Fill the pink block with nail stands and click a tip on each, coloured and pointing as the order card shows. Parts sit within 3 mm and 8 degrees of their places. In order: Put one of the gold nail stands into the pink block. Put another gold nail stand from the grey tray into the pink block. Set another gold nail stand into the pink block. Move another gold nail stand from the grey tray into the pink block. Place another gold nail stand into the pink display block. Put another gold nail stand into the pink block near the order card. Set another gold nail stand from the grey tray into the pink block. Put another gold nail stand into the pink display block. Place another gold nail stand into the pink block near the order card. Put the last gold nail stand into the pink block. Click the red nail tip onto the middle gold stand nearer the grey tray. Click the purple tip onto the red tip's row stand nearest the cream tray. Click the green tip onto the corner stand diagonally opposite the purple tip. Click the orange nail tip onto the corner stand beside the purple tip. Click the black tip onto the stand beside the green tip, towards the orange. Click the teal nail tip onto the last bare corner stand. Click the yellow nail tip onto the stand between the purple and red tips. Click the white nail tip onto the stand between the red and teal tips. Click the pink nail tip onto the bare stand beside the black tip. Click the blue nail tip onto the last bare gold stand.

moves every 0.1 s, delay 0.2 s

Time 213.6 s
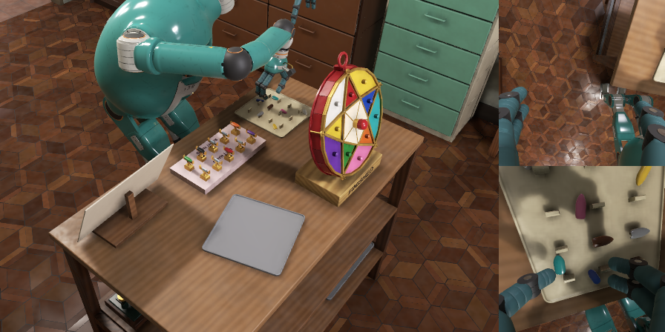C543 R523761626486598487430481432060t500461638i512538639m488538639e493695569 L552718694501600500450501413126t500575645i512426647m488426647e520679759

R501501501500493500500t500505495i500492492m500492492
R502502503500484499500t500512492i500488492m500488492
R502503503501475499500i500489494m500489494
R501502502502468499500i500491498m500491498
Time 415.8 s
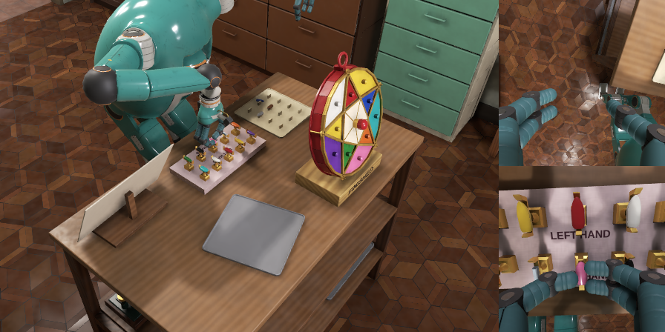C543 R475756555501600500438501421006t500487629i512511631m488511632e412680518 L552718695500600500452500412060t500539645i512462646m488462646e520678759

R500505501
R500506500
hold
Rt500513492
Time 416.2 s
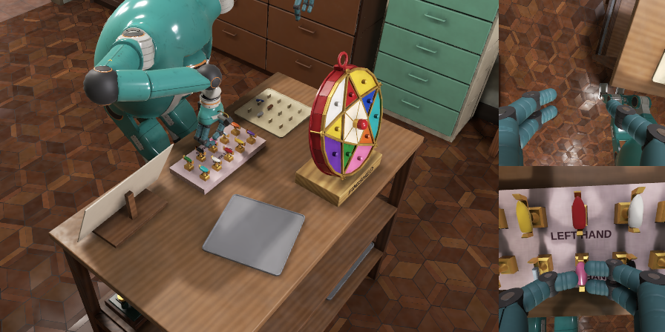C543 R475757555501600500438501421007t500487629i512511631m488511632e412680518 L552718695500600500452500412060t500539645i512462646m488462646e520678759

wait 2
R500504500t500507496i500493496m500493496
R500503500t500501500i500499500m500499500
R500502500t500498500i500501500m500501500
R500501500t500497500i500503500m500503500
R500499500t500495500i500505500m500505500
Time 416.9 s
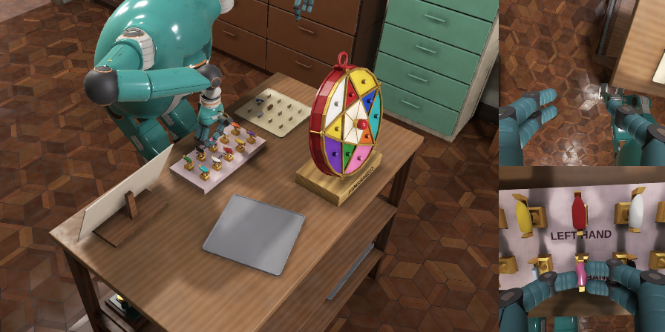C543 R475757555500600500438501421007t500487629i512511631m488511632e412680518 L552718695500600500452500412060t500539645i512462646m488462646e520678759

R500497500t500495500i500507500m500507500
R500495500
R499493500m500503499
R500495500
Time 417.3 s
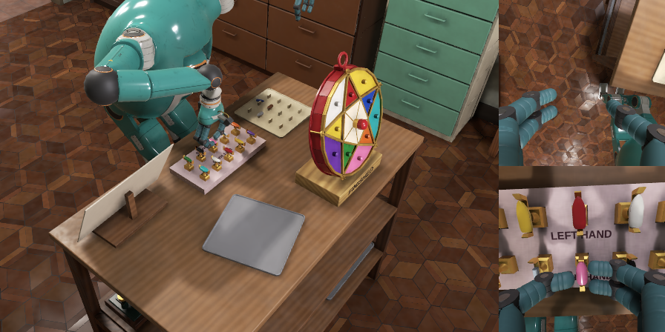C543 R475756555500600500438500421019t500482629i512517631m488518631e412680518 L552718694500600500452500412060t500539645i512462646m488462646e520678759

R500498500t500499501
hold
hold
R500498500t500496500i500504499m500504500
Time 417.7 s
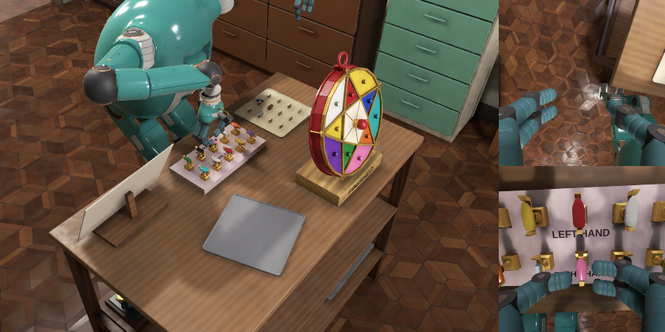C543 R475754555500600500438501421021t500480630i512519631m488519631e411680518 L552718694500600500452500412060t500539645i512462646m488462646e520678759

R501495501500499500500t500488500i500512500m500512500
R504489507500492500500t500484505i500519508m500519508e506492502
R509485515499483501500t500486507
R517487528497474502500
R524491541496469502500
